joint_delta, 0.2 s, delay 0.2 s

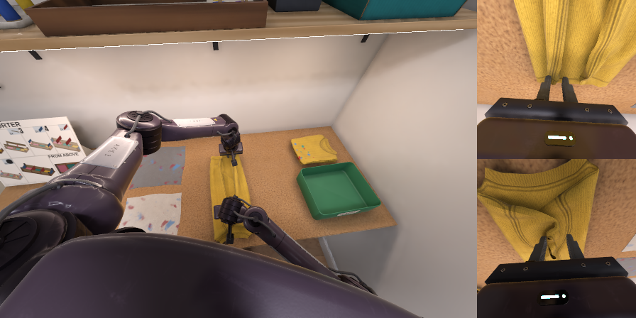R joints 11 8 -64 100 -21 -80 65, 325 117 36, 26 17 -95, -38 92 6, 40. L joints 74 25 -104 62 -55 -19 148, 617 191 28, 29 11 -95, -37 93 -1, 22. Torso joints 790. Base. Camera 127 20 712, 57 15 -81, 26 -97 0

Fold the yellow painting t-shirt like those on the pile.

R517472466472522498514500 L503489497486468492505500 B500500500
